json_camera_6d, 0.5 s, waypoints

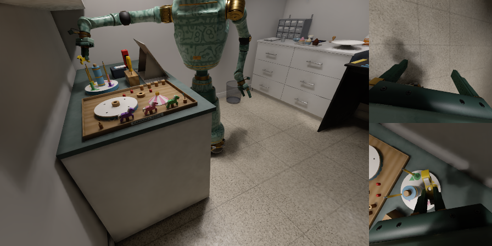R -663 -434 1127, -8 98 16, -94 -13 32, 16. L 575 -251 1558, 46 84 29, 14 26 -96, 110. Base. Camera 1233, -6 -83 -55
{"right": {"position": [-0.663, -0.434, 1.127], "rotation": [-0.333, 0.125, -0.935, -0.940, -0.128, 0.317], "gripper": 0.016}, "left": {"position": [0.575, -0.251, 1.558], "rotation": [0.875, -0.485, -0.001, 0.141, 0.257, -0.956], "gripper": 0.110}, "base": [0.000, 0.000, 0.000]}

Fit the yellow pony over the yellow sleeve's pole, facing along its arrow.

{"right": {"position": [-0.666, -0.417, 1.140], "rotation": [-0.334, 0.124, -0.934, -0.939, -0.129, 0.319], "gripper": 0.010}, "left": {"position": [0.575, -0.251, 1.558], "rotation": [0.875, -0.484, -0.001, 0.141, 0.257, -0.956], "gripper": 0.110}, "base": [0.000, 0.000, 0.000]}
